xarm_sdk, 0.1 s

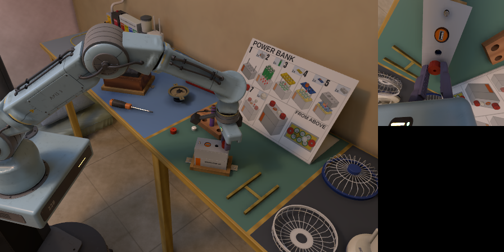R 654 214 104, 0 0 -100, -43 90 0, 22. Base. Camera 706 -486 725, -18 76 -63, 97 23 0
arm.set_servo_cartesian([653.9, 213.5, 103.7, -180.0, 0.2, -154.6])
arm.set_gripper_position(262)
base.move(0.0, 0.0, 0.0)

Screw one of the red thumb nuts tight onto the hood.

arm.set_servo_cartesian([659.8, 214.9, 101.7, -180.0, 0.2, -184.1])
arm.set_gripper_position(151)
base.move(0.0, -0.1, 0.0)
